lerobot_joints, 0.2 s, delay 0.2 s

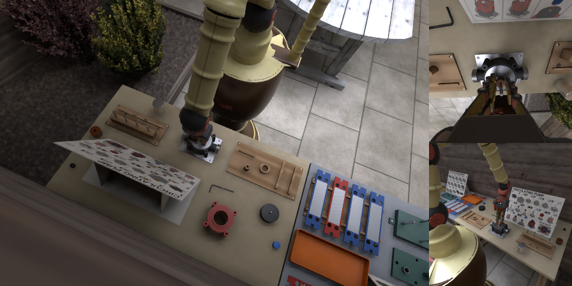R joints 3 13 37 103 -2 41 -1, 437 -24 894, -25 -2 -97, 0 -100 1, 21. Torso joints 256. Base. Camera 827 124 1756, -41 -9 -91, -39 92 8
{"j1.pos": 2.5, "j2.pos": 13.5, "j3.pos": 36.9, "j4.pos": 103.0, "j5.pos": -2.2, "j6.pos": 41.1, "j7.pos": -0.7, "grip.pos": 16, "t1.pos": 256.2, "forward.pos": 0.0, "left.pos": 0.0, "turn_left.pos": 0.0}

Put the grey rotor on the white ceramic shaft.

{"j1.pos": 2.5, "j2.pos": 13.8, "j3.pos": 37.2, "j4.pos": 102.8, "j5.pos": -2.3, "j6.pos": 40.6, "j7.pos": -0.7, "grip.pos": 9, "t1.pos": 256.1, "forward.pos": 0.0, "left.pos": 0.0, "turn_left.pos": 0.0}
